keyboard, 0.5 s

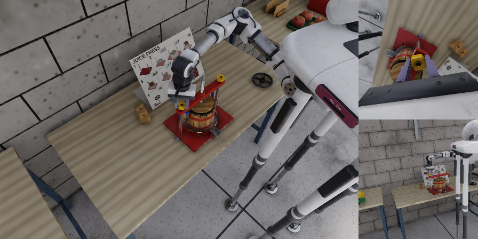R 12 838 681, 0 100 0, -99 0 13, 34. Base. Camera 1806, 0 81 59, 100 0 0

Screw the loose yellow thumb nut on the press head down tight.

> z17
